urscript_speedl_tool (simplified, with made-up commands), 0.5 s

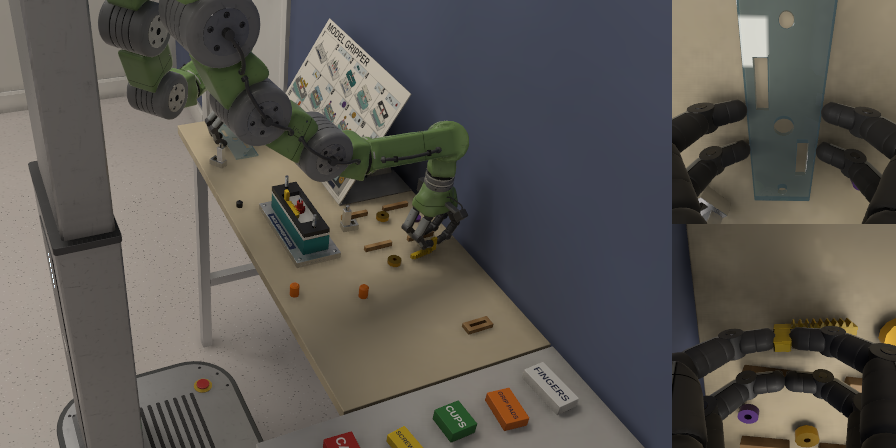R 277 1031 1319, 0 100 1, -82 0 -57, 8, tips 18 -13 130, 18 11 130, -18 7 128, -18 -7 128. L -176 1047 1710, 0 100 0, 91 0 42, 55, tips 18 35 135, 18 -35 135, -18 -36 135, -18 35 135. Base. Camera 1050, 5 60 80, 100 -8 0

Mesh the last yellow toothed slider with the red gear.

right: speedl(in_tool([-0.111, 0.151, -0.091, 0.01, -0.01, 1.40]), a=5)
right: rq_move(255)
right: set_thumb([0.000, 0.000, 0.000])
right: set_index([0.000, 0.000, 0.000])
right: set_middle([0.000, 0.000, 0.000])
right: set_ring([0.000, 0.000, 0.000])
left: speedl(in_tool([0.000, -0.001, 0.000, 0.00, 0.00, 0.00]), a=5)
left: rq_move(143)
left: set_thumb([0.000, 0.000, 0.000])
left: set_index([0.000, 0.000, 0.000])
left: set_middle([0.000, 0.000, 0.000])
left: set_ring([0.000, 0.002, 0.002])
set_base([0.000, 0.000, 0.000])
